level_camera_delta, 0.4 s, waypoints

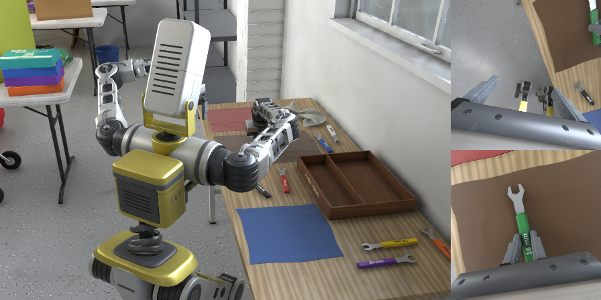R 129 838 1649, -6 94 33, 99 0 16, 20. L -136 669 1577, 0 100 0, 88 0 -47, 110. Base. Camera 866, 0 47 89, 100 0 0

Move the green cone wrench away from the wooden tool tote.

R501505500500500500481 B500500500
